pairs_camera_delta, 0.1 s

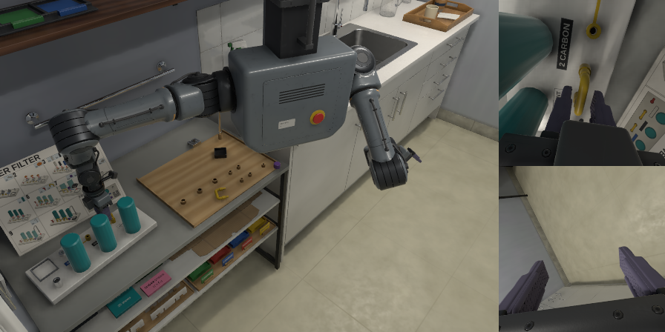R 661 10 1605, 69 40 61, -65 71 27, 94. L -522 181 1387, 0 76 65, -77 -41 48, 28. Base. Camera 1118, 0 -76 -65

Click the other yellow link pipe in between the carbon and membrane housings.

L: position x=+1 y=-10 z=-9 rotation rx=+0.5 ry=+0.3 rz=-0.4 | base forward=+0 left=+0 turn_left=+0.0
